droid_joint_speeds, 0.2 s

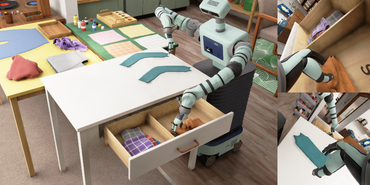R joints 83 95 -44 140 124 -66 28, 391 -162 958, 0 0 -100, 48 88 0, 56, tips 13 5 105, 18 73 105, 3 74 105. L joints 102 57 -112 63 105 -48 64, 695 333 740, -18 -6 -98, -94 -29 19, 41, tips 13 -13 104, 18 -66 105, 3 -66 105. Torso joints 131. Base. Camera 1619 1310 1853, -46 -70 -55, -84 54 2

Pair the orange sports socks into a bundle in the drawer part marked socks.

[0.00, 0.00, 0.00, 0.00, 0.00, 0.00, 0.00, 0.30, 0.000, 0.000, 0.000, 0.000, 0.000, 0.000, 0.000, 0.000, 0.000, -0.10, -0.10, 0.02, -0.14, 0.00, 0.03, -0.01, 0.50, 0.000, 0.000, 0.000, 0.000, 0.000, 0.000, 0.000, 0.000, 0.000, 0.000, 0.000, 0.000, 0.00]
